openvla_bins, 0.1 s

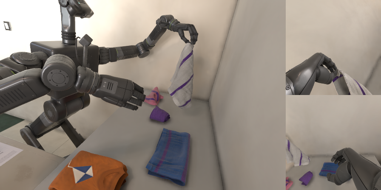R -36 -4 510, 30 25 92, 93 15 -34, 40, tips 15 19 124, 21 74 126, 4 74 126, -13 74 122, -28 76 109. L 252 -278 824, 31 95 -5, -59 23 77, 1, tips 15 -43 122, 21 -59 125, 4 -59 126, -13 -53 122, -27 -54 109. Base. Camera 1304, 9 -91 -40

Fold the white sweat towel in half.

128 128 128 128 128 128 106 128 128 128 128 128 128 128 128 128 128 128 128 128 128 128 126 125 125 127 126 126 0 128 128 128 128 128 128 128 128 128 128 128 128 128 128 128 128 128 128
